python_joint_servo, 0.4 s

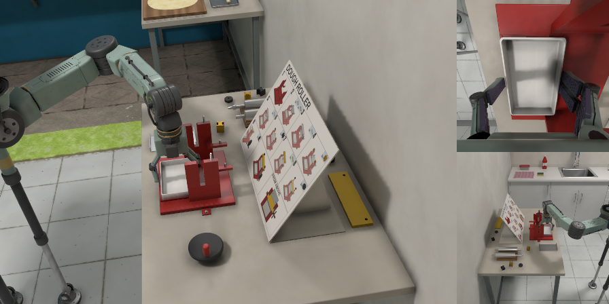R joints -51 99 85 109 -100 -91 22, 696 -36 33, 0 0 -100, 99 17 0, 99. Torso joints 604. Base. Camera 910 -1020 889, -5 78 -62, 100 3 -5
arm.servo_j([-0.886, 1.734, 1.491, 1.897, -1.752, -1.592, 0.380])
arm.gripper.move(0.099)
torso.move(0.604)
base.move(0.000, 0.000, 0.000)

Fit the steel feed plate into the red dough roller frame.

arm.servo_j([-0.890, 1.753, 1.462, 1.897, -1.779, -1.612, 0.378])
torso.move(0.605)
